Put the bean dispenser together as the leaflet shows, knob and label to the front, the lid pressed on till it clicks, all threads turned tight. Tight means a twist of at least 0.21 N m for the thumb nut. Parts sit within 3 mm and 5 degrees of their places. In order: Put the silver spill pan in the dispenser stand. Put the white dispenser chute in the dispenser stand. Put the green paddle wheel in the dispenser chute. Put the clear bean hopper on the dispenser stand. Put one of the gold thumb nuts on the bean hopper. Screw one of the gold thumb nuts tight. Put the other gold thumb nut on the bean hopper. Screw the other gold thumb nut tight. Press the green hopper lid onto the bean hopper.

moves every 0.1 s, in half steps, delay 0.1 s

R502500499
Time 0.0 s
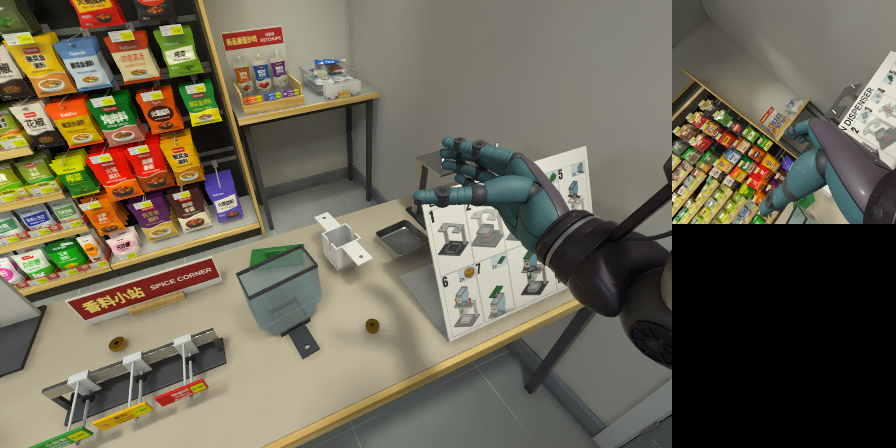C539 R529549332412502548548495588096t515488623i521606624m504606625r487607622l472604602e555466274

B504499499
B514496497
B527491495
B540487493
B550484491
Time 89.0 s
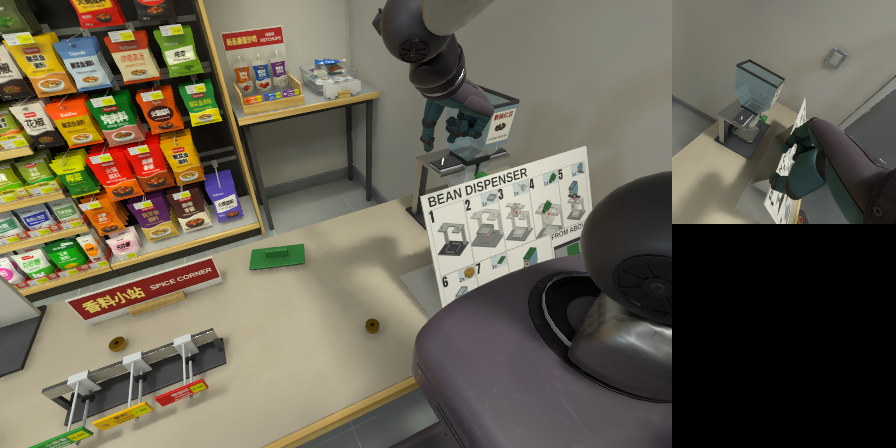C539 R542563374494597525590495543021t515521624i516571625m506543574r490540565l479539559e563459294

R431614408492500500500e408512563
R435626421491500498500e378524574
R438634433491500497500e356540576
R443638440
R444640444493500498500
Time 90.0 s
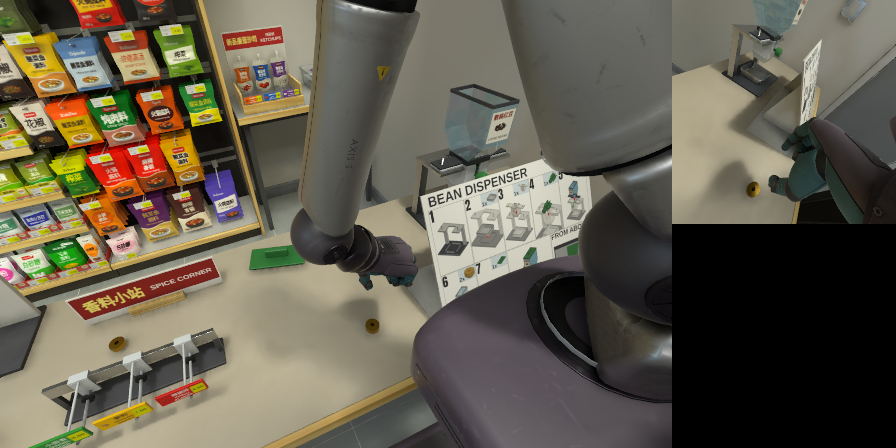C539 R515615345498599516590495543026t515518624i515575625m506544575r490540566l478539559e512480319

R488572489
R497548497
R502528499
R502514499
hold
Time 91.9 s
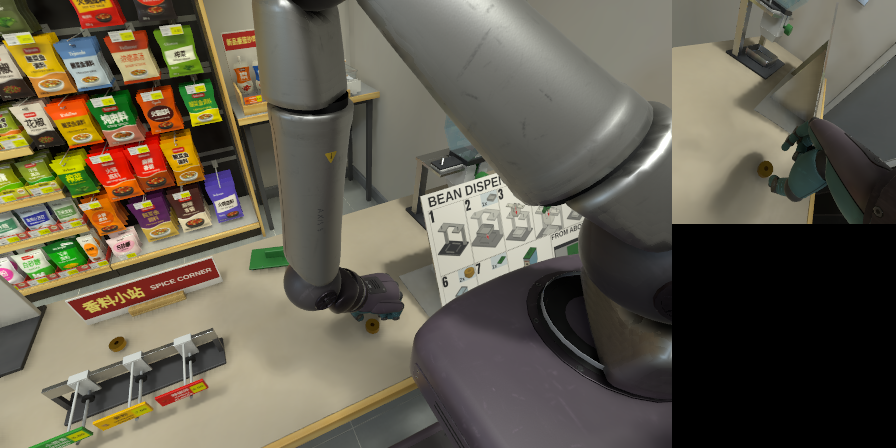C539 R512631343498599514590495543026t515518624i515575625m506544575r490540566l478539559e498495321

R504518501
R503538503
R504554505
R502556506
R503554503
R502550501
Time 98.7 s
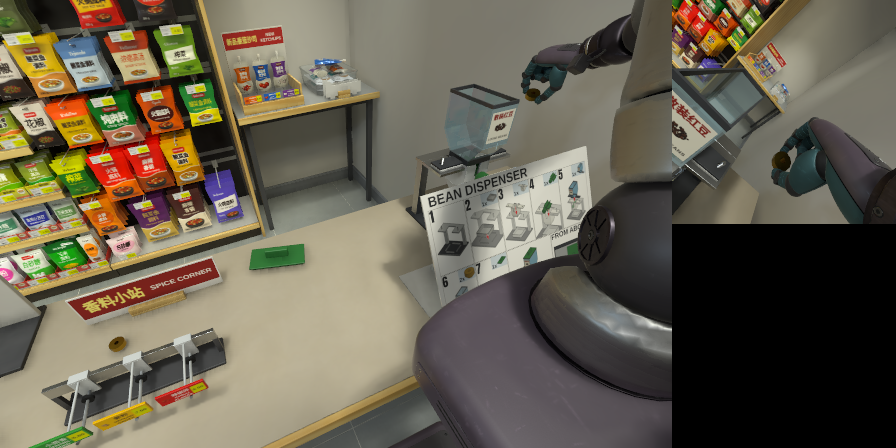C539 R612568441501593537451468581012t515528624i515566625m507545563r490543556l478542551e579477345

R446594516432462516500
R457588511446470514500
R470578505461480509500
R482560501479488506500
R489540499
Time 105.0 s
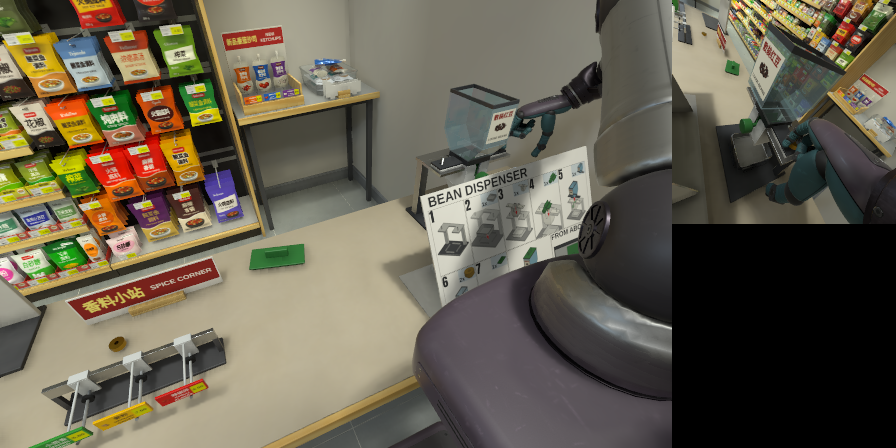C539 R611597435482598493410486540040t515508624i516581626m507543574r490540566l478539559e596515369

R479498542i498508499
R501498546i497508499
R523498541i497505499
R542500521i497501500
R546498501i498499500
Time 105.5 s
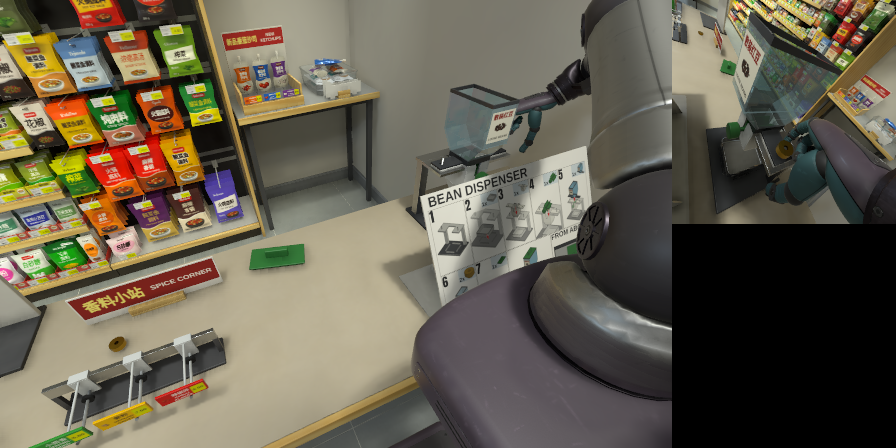C539 R608597442482598492409486540044t515508624i515590625m507543574r490540566l478539559e596521371

R540498480i499495500
R530498466i500494500
R512498455i502493501
R494498452i503493501
R472498456i503495501
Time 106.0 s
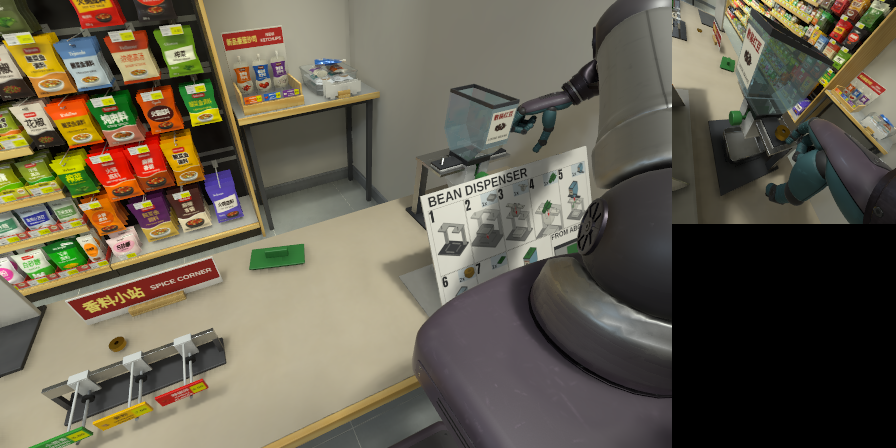C539 R616597440482598493410486541044t515507624i512589625m507543574r490540566l478539559e600522370

R458498471
R454498493i501501500
R458500512i501504500
R467500530i500505500
R483498541i499507500
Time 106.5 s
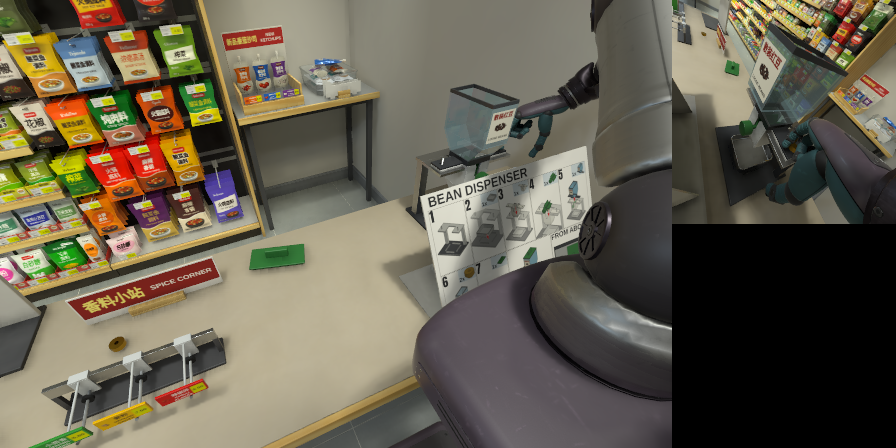C539 R609597435482598492410486540039t515508624i516580626m507543574r490540566l478539559e595514369

R502498543i498508500
R523498541i498505499
R540500522i497500499
R547498503i497497500
R542498481i498495500
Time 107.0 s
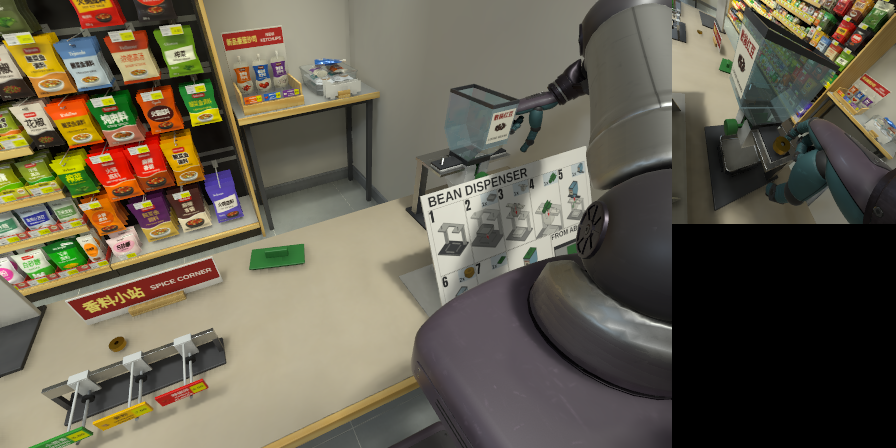C539 R610597443482598492409486540045t515508624i516592625m507543574r490540566l478539559e597523371

R534498465i499492501
R516498454i501490501e502462487
R495498449i503491501e487446485
R472498454i503493501
R459498473i502499500
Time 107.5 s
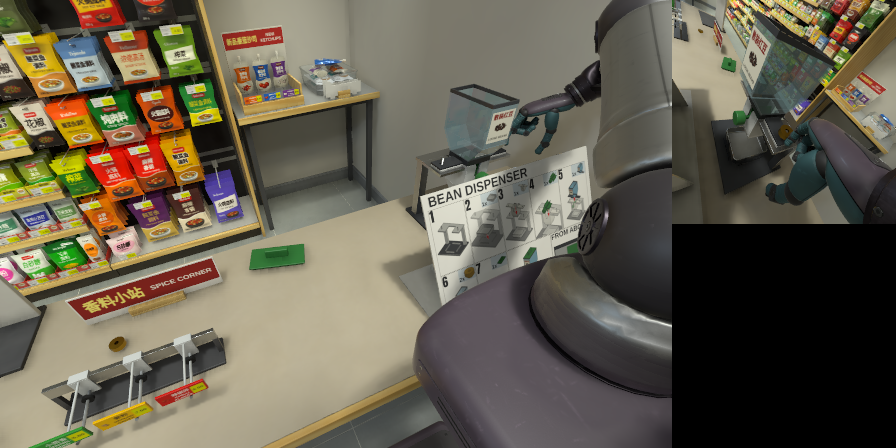C539 R616597437481598493410486541042t515507624i513585625m507543574r490540566l478539559e600520369

R455498495i501502500
R460500514i500504500
R469498530i499506500
R481498541i498508500
R503498545i497509499
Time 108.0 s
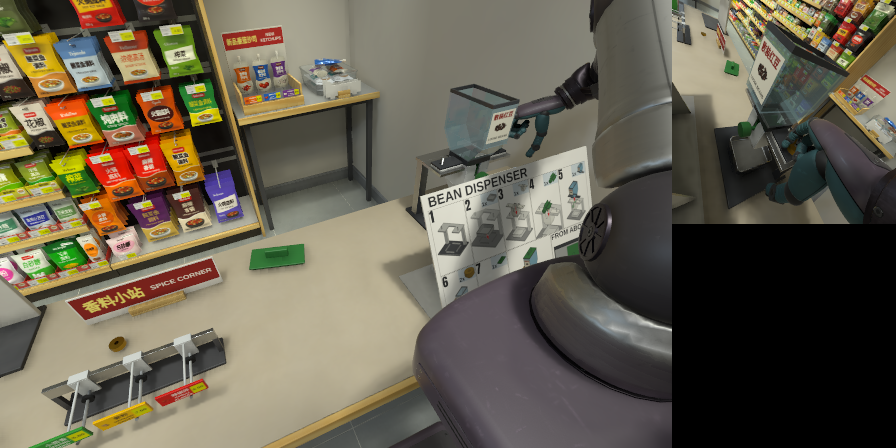C539 R608597436482598492409486540039t515508624i517581626m507543574r490540566l478539559e595515369

R525498541i497505499
R542500521i498501499
R546498501i499498500
R540498480
R530498466i500494501
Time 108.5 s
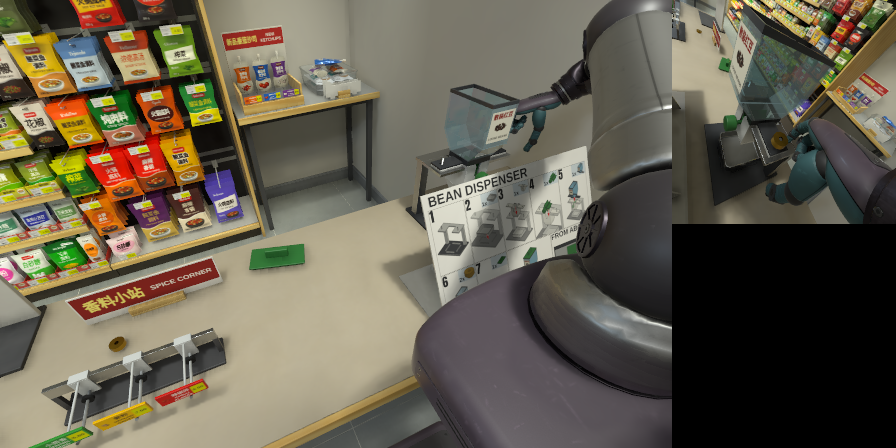C539 R612597443482598492409486540046t515507624i514592624m507543574r490540566l478539559e599525371

R512498455i502493501
R494498452i503492501
R472498454i504494501
R458498471
R454498493i501501500
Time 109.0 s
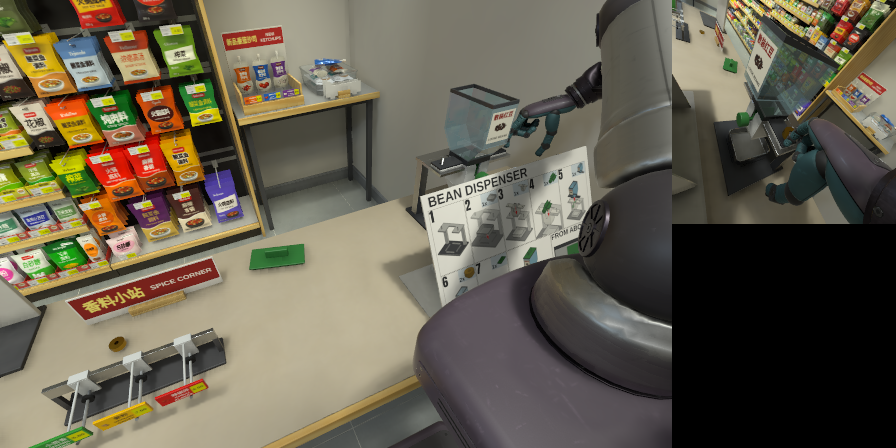C539 R615597436481598493410486541041t515507624i514584625m507543574r490540566l478539559e598518369

R458500512i500504500
R469500528i499504500e493510506
R483498541i498507500
R503498545i497507499
R525498541i497504499
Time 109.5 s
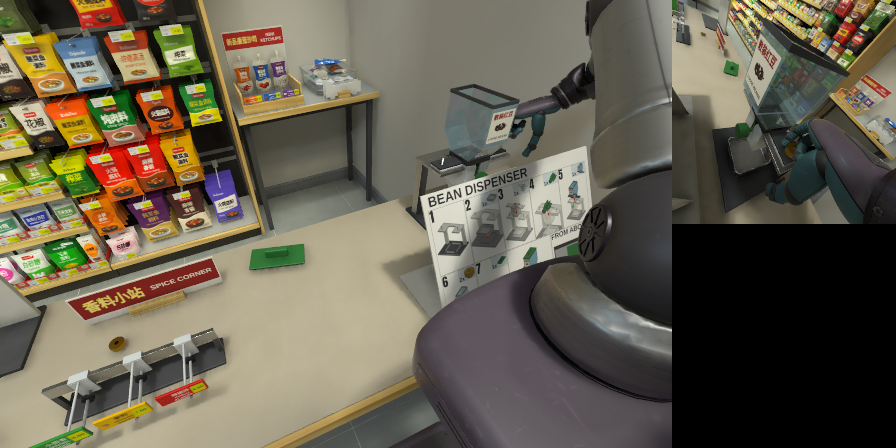C539 R607597437481598492409486540042t515508624i518585626m507543574r490540566l478539559e594517370

R540500522
R548498500i498497500
R542498479i499496500
R534498465i500493501
R514498454i502492501
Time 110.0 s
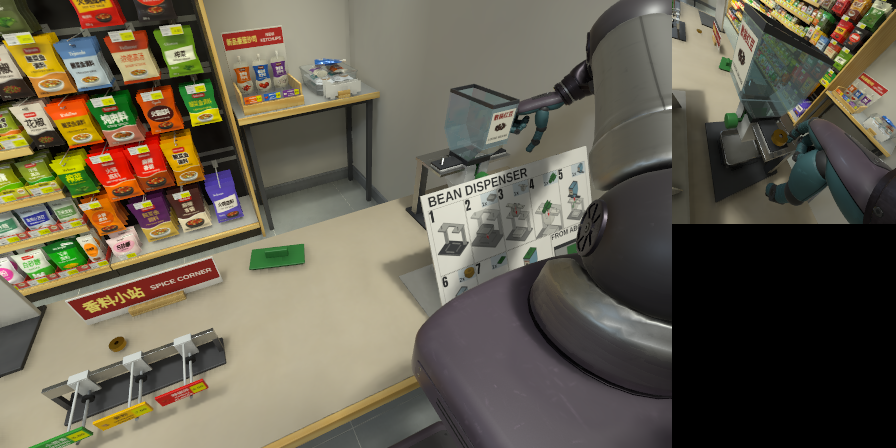C539 R613597442482598492410486540046t515507624i512593624m507543574r490540566l478539559e600525370

R495498449i503492501
R472500454i503494500
R458498471i503499500
R455498495i501501500
R458498514i500504500
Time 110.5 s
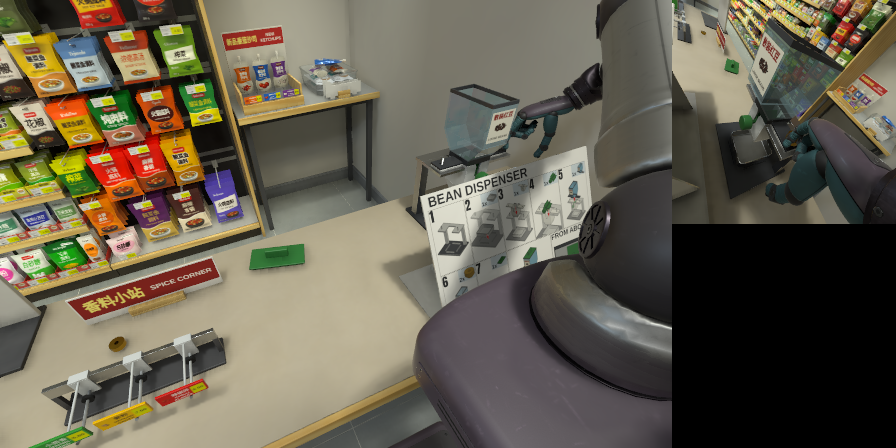C539 R613597434482598493410486541040t515507624i515581625m507543574r490540566l478539559e597516369

R469498530i499505500
R480500539i498508500
R491498534i497509500
Ri497505500
Ri497501500
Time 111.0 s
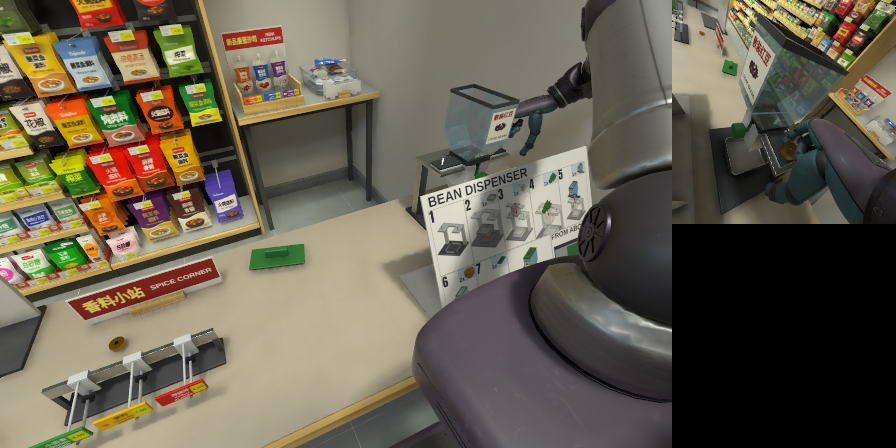C539 R606598439482598492409486540043t515508624i516589625m507543574r490540566l478539559e594518371

Ri499498500
Ri500496500
Ri501496500
R507498504i501496500
R521498515i501496500
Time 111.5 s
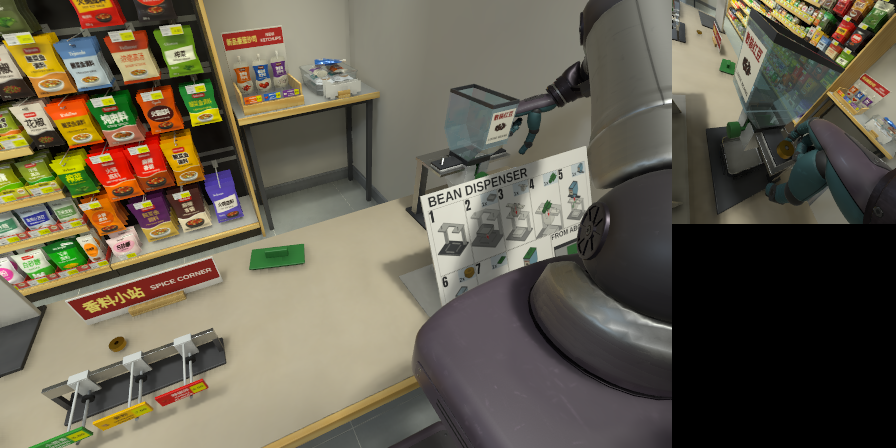C539 R607598441482598492410486540044t515507624i514589625m507543574r490540566l478539559e595519371

R534498517i501496500
R545498510i501494500
R545498491
R540498472i501492500
R525500457i501492500
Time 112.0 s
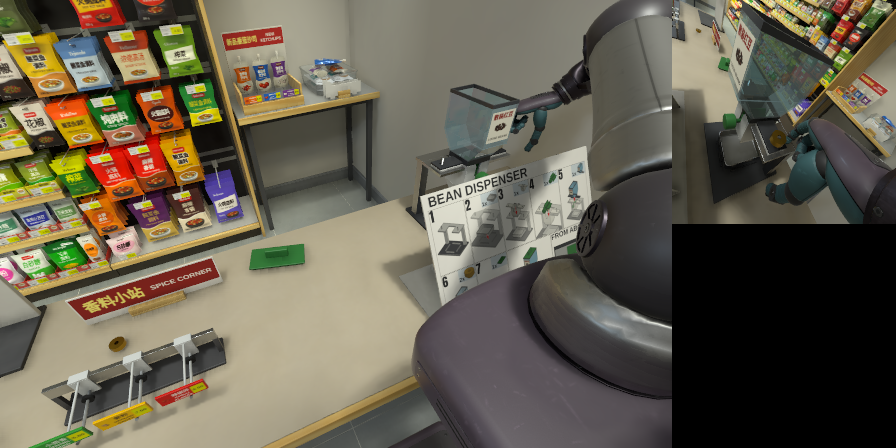C539 R613597443482598492410486540044t515507624i515589625m507543574r490540566l478539559e600526371

R504500451
R485500455e483448491
R468498468i500503500e477450492
R458498485i499504500
R455498503
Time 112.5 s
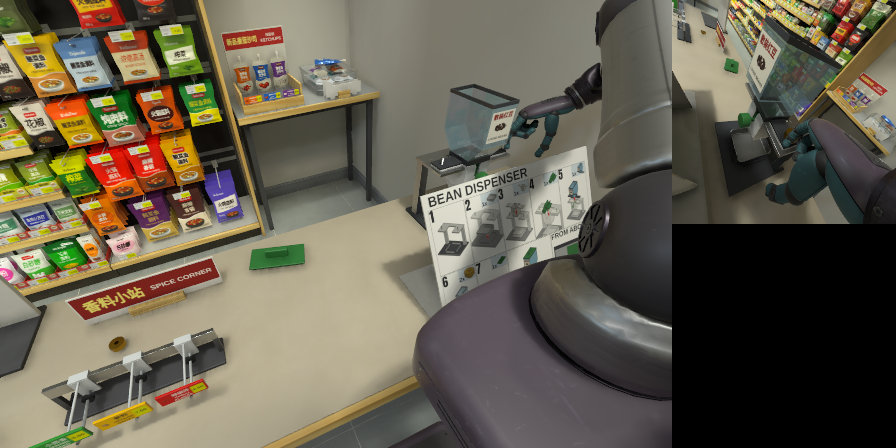C539 R614598435482598493410486541040t515507624i516582625m507543574r490540566l478539559e598518369

R460498520i499506500
R471500538i499509500
R483500541i497513500
R491500534i497514500
R500498523i494509499
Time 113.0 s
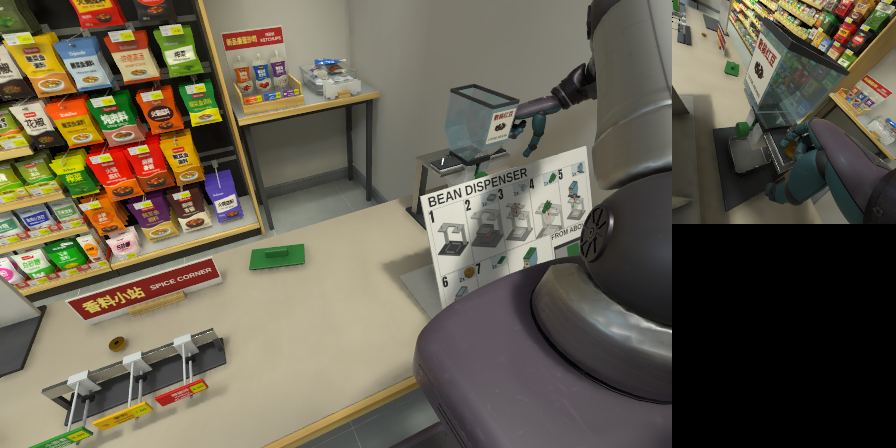C539 R607598438481598492409486539041t515508624i519584626m507543574r490540566l478539559e595518370

Ri497502500
Ri499497500
Ri501494500
hold
Ri501495500
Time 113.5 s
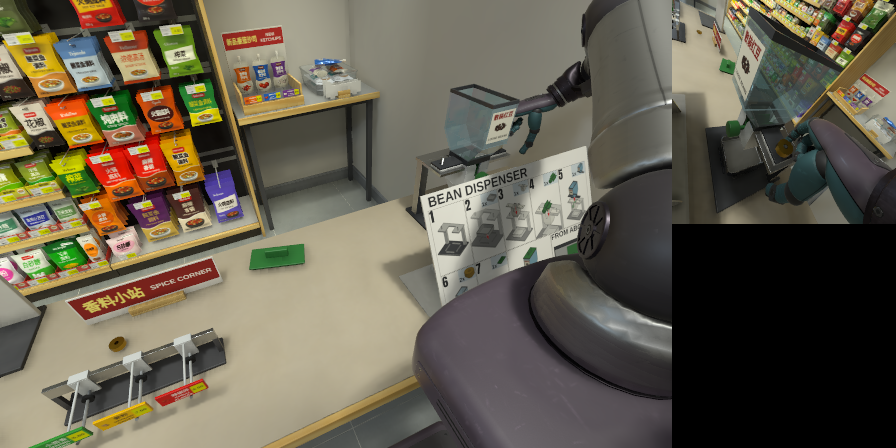C539 R607598441482598492409486540044t515507624i514590625m507543574r490540566l478539559e595519371

R501498498i501496500
R506498498i501495500
R511498501i501495501
R515496502i501494501
R518496503i501493501
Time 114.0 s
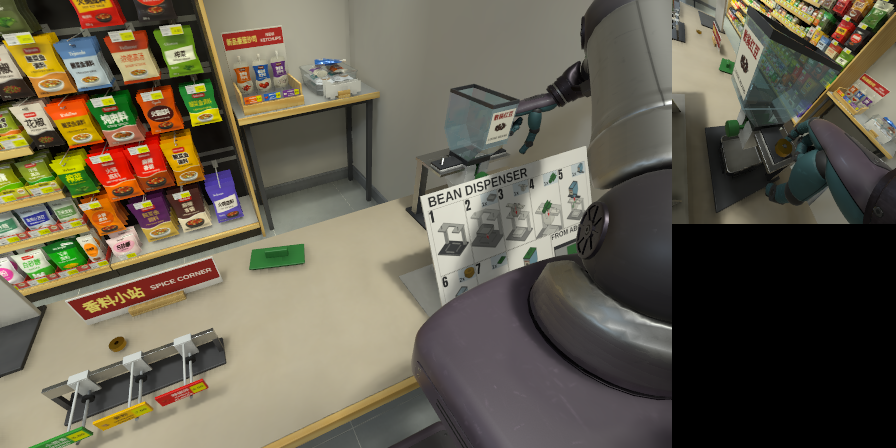C539 R608598442482598492409486540044t515507624i515590625m507543574r490540566l478539559e596520371

R517498501i500491500
R519498501i500490500
R518498497i500489500
R519498494i501488500
R519498492i502487500
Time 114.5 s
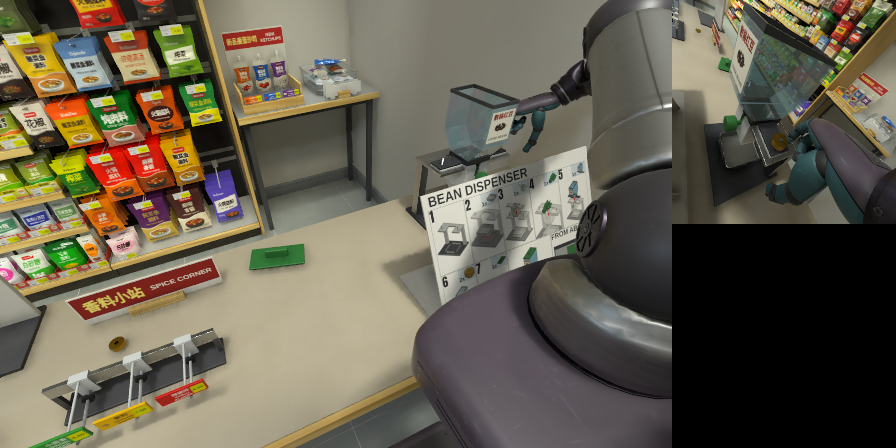C539 R611598443482598492410486540045t515507624i513590625m507543574r490540566l478539559e598523371

R517498489
R514498485i503488501
R510498485i503493501
R506498486i503498501
R504498486i502503500
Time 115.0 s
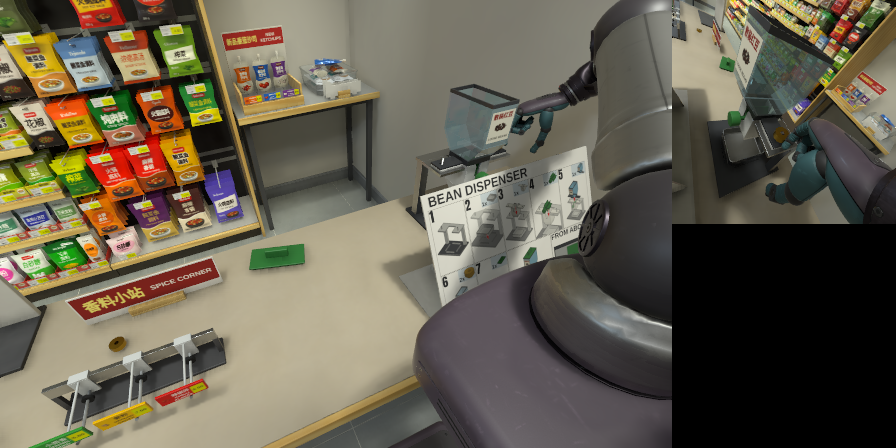C539 R614598441482598492410486541038t515507624i516577626m507543574r490540566l478539559e600524370

R504498484i499507500
R504498484i498508500
R501498483i498508500
R495498483i499507499
R493498483i500507499
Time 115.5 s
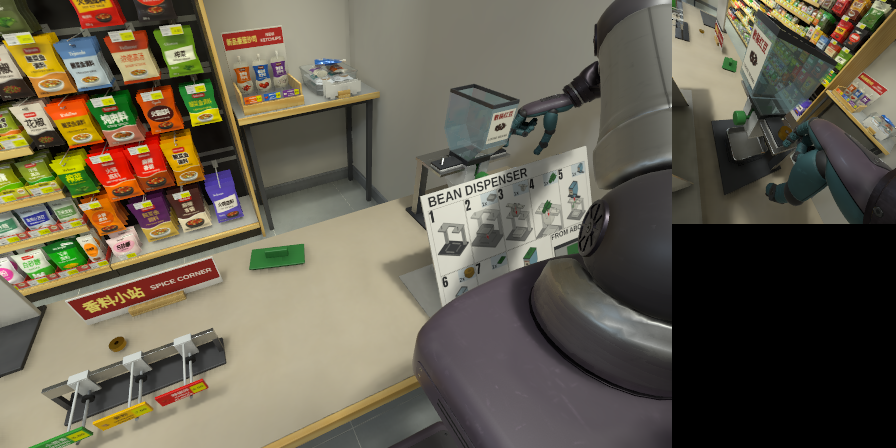C539 R616598439482598492410486541041t515508624i514583626m507543574r490540566l478539559e600522370

R489498483
R489498484i501507500
R485498486
R484498488
R481498491i501507500
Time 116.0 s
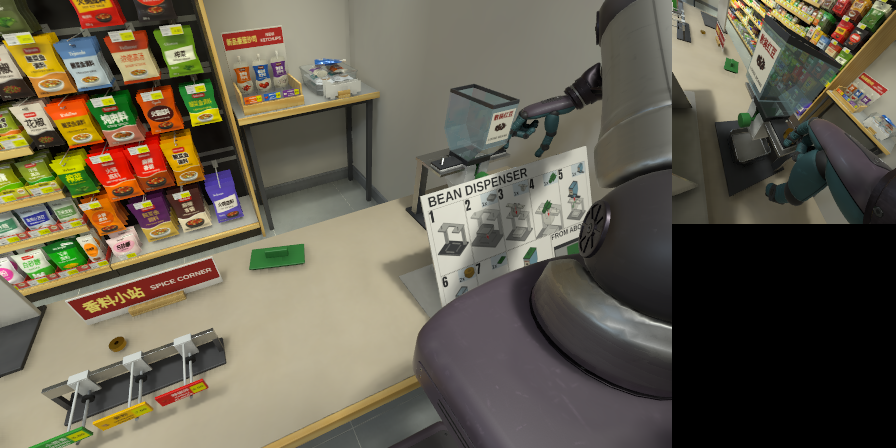C539 R615598436482598493410486541042t515507624i514585625m507543574r490540566l478539559e598519369

R481498491i501508499
R479498494i501509499
R479498498i501510499
R480498502
R480498504i499509499
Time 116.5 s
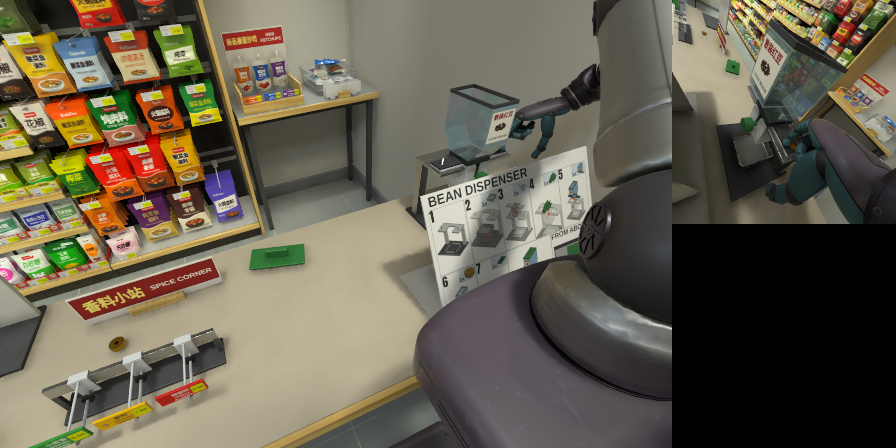C539 R611598434482598492410486540042t515507624i517585625m507543574r490540566l478539559e596516369

R481498508i498509499
R484498511
R485498513
R487498514i497508499
R488498516
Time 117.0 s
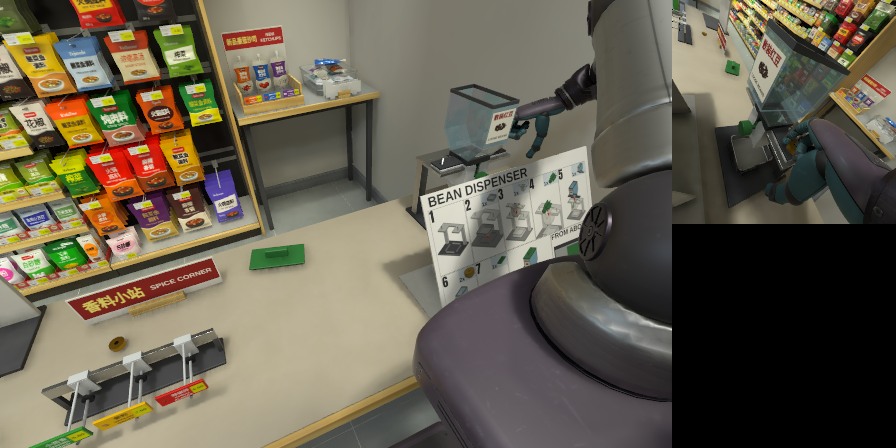C539 R609598436482598492409486540043t515507624i517587625m507543574r490540566l478539559e595516370

R491498519i496508499
R494496521
R498496521
R499498496500502500500i495507499
Ri494506499
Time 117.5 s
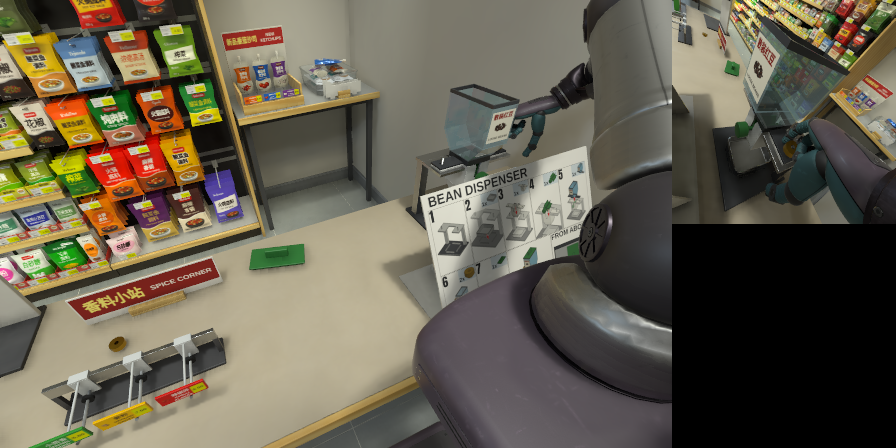C539 R608598438482598492409486539045t515507624i518591625m507543574r490540566l478539559e595518370

R500500487500502500500i495499500
Ri497496500
Ri498494500
Ri500492501
Rt500502500i501497501
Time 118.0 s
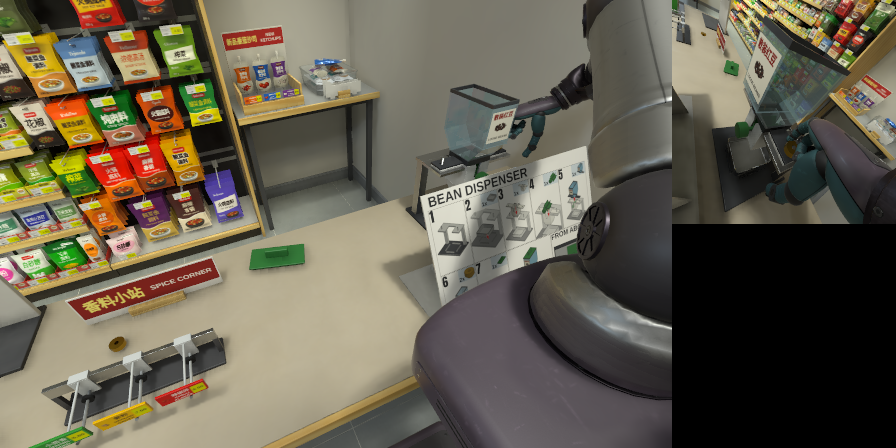C539 R607598437481598492409486539046t515507624i511594624m507543574r490540566l478539559e594516370

R490492501498500492500t500512500i503498501
R475486507495500483500
R462486520494498481500t501504500i503491501m500500499
R462492532t501511498i502479500m500500497r500501498l500501498
R472496531t500497500i500499500m500500499r500500499l501500500
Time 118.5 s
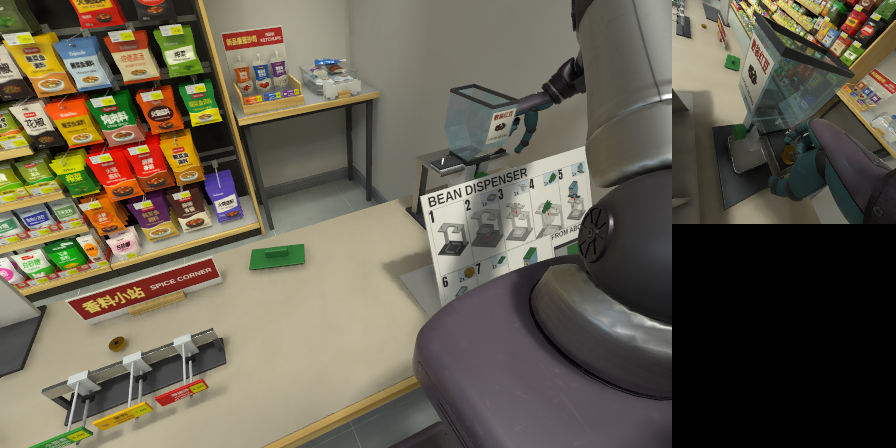C539 R604596439489599490408494539034t515517624i515589626m507543574r490540566l478539559e590514371

R487500519499500498500t500501500i500493499m500500501r500500501
Rt500498500i500496499r500500501
Rt501514498i502479497m500500499r500500499l500500499
R498496499t500501500i500495500m500500501r500500501l500500501
Rt500507499i500494499m500500499r500500499l500500499
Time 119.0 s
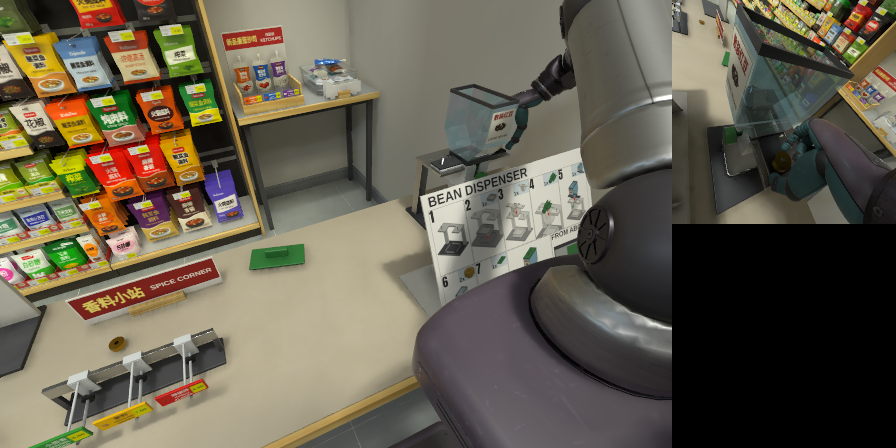C539 R602597442491599489408496539017t516524623i516570624m507543573r490540565l479539559e588516372

Rt499494501i499506501m500500501r500500501l500500501
Ri499504501
Ri499504501
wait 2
R501498498t500505500i500495500
hold
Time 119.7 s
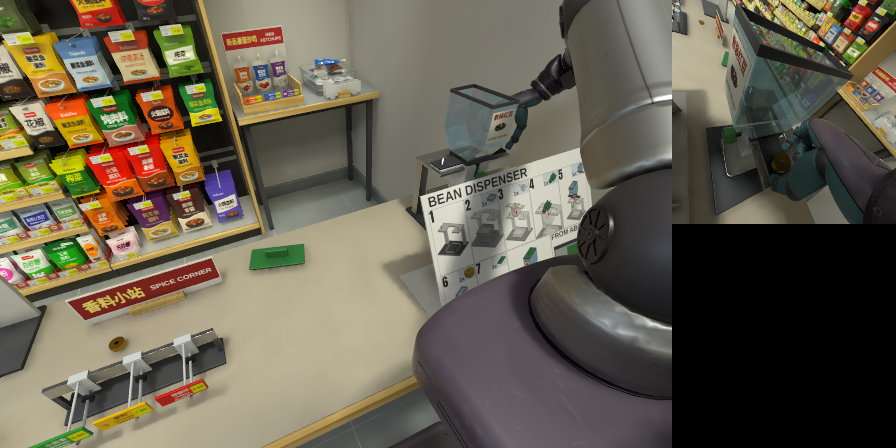C539 R602596443491599489408496539024t515520624i515575625m507543574r490540566l479539560e588516372

R501500498i500495500
Rt500504500i500495500
Rt500503500i500495500
Rt500503500i500499500
Rt500503500
R499498498500502500500t500504499i501493498
R499498496500516500500t502516495i503480494m500500498r500500498l500500498
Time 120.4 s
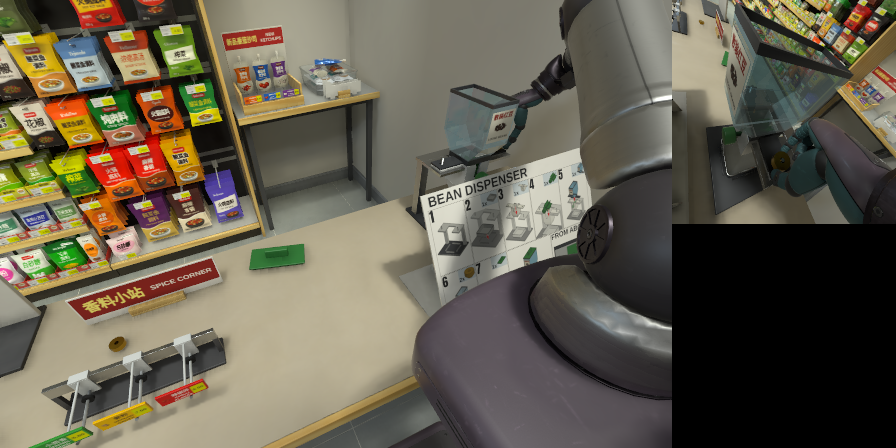C539 R602597443491599489408496539014t515527624i515569626m507543574r490540566l479539560e588516372

R499498496500530500500t503526490i505470489m500500497r500500497
R501496496500542500500t503530488i505468487m500500497l501500497
R501496496500546500500i505469487m500500497r500500497l501501497
R500496494500548500500t504528489m500500497r500500497
R501496496500550500500m500500497r500500497l500500498
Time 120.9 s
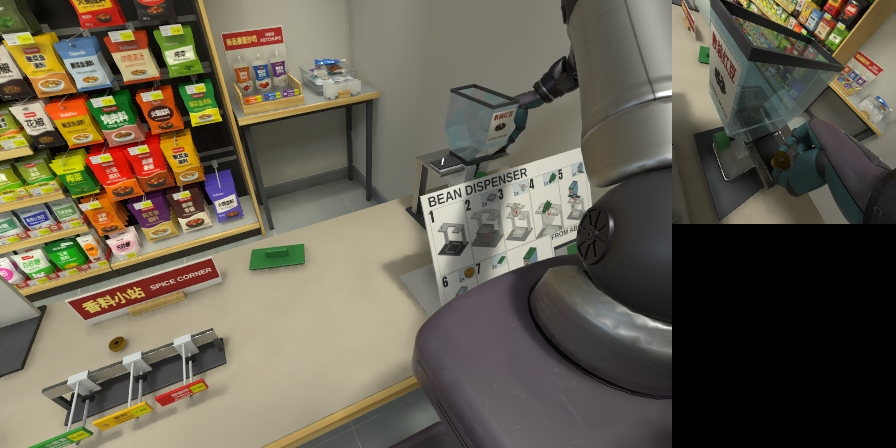C539 R602597443488599491418496557010t514530623i518566625m507543571r490540563l479539557e585510371

R501496498499550498500t508528489m500500497r500500497l500500498
R503498497499550498500e477456480
R503498497502550499500t511529489m500500497r500501497l500501498
R503498497502548499500
R503498497502536499500t513529488i505471488m500500497l500501498
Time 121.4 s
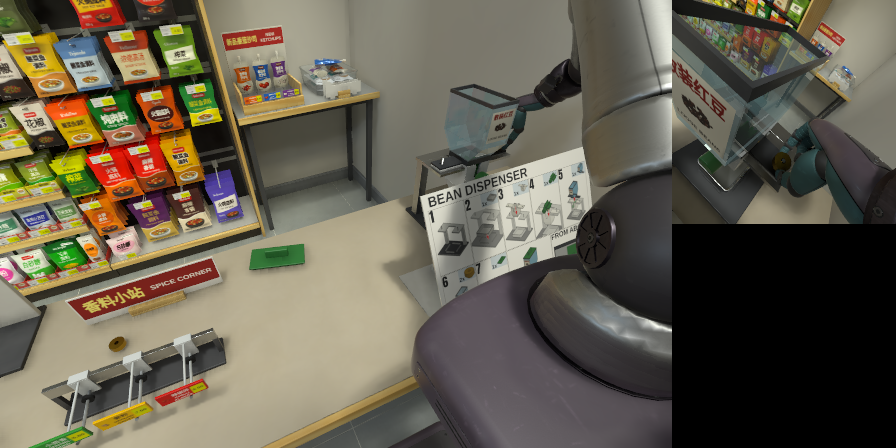C539 R601597443486599495442496581010t509530623i515565625m507544566r491540559l479540554e580501367

Rm500501498r499501498
hold
hold
Rt515528489m500501499r500502499l500501499
hold
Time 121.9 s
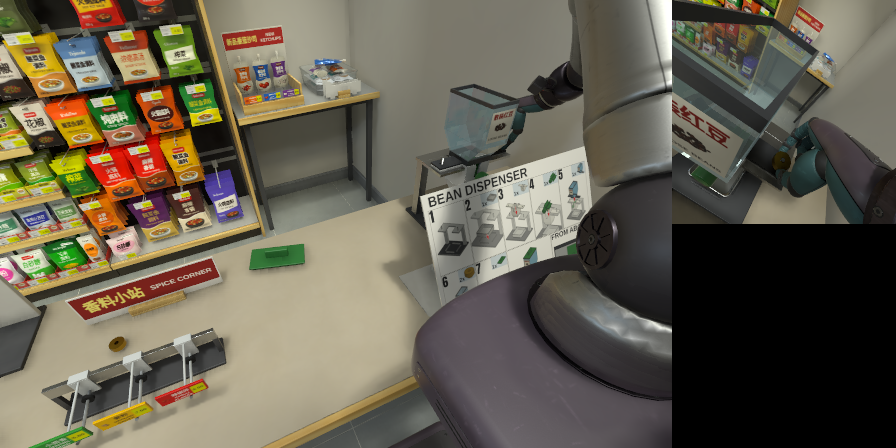C539 R602597443485599498455496589009t509531623i517566625m507545563r490542556l478541551e578498365

Rt516528488
hold
hold
R501498498500510500500t516529488
R501496498500520500500
R501496496500528500500
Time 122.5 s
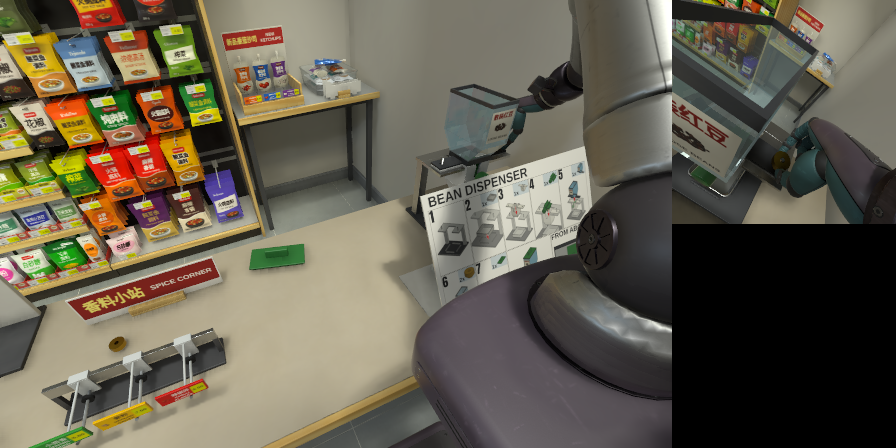C539 R602597443486599498455496589010t511530623i517566625m507545562r490543556l478542551e578498365

R501496496500530500500
R501498496500524500500t516529488
hold
Rt517529487
hold
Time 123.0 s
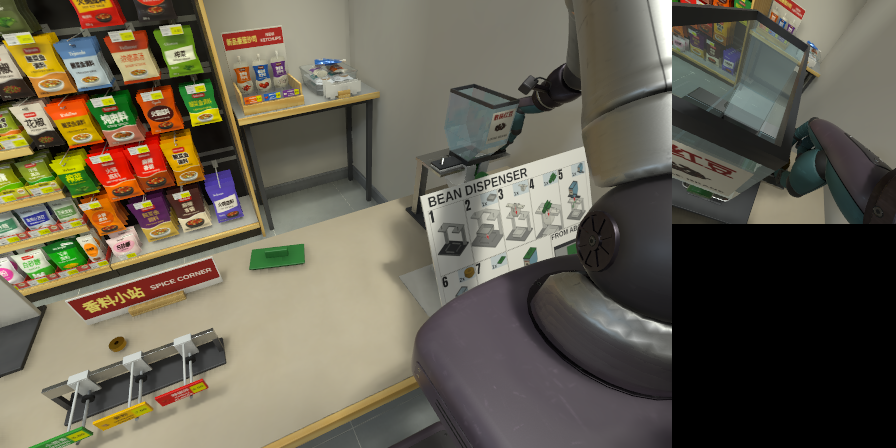C539 R602597443485599500470496595010t511530623i517566625m507545562r490543556l478542551e575495364

hold
hold
Rt517529487
hold
hold
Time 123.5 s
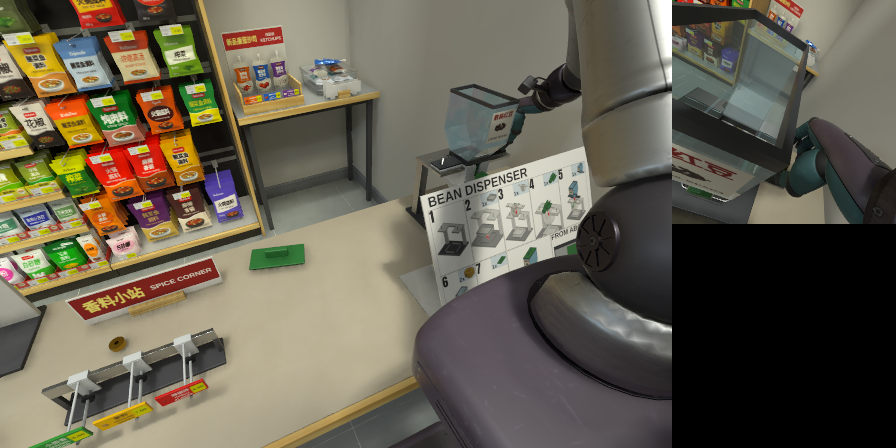C539 R602597443485599500471496595011t514530623i517566625m507545562r490543556l478542551e575495364

Rt508515495i501484495
Rt498500500i500499500
Rt498498500i500502500
Rt499496500i500504500
R499498498t501490500i500507500m500499503r500499502l500499501
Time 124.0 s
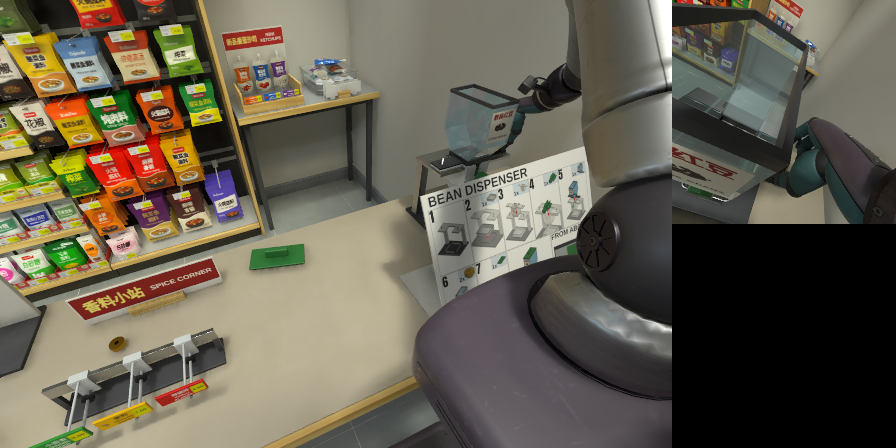C539 R602597442485599500471496596013t513529624i518568626m507545562r490543556l478542551e575495364

Ri498508500m500499506r500497503l501497503
Rt501494501i498504500r500498506l500499504
Ri498500500m499500506r500499504l500499503
Rm499500506r500500503l501499506
Rr500500502
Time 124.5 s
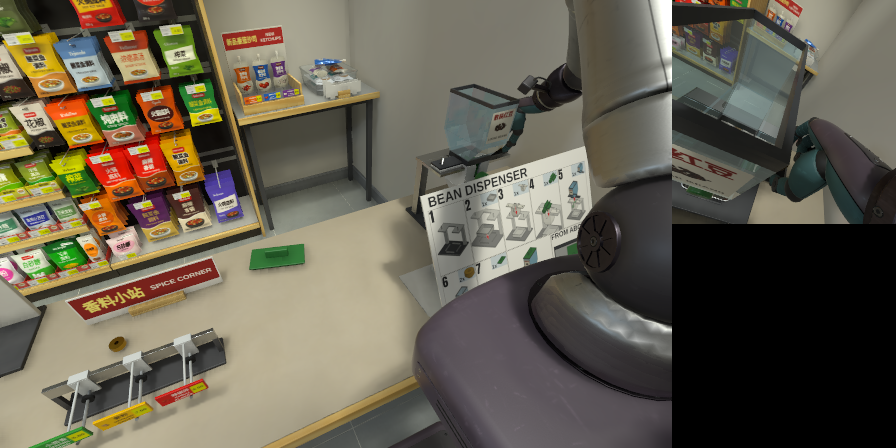C539 R602597442485599500471496596026t514519624i516576626m507544569r490541561l478540554e575495364

Rr500500502
Rm500500502r500500502
Rr500500502
Rr500500502
Rr500500502
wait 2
R501476498t500499500i499500500
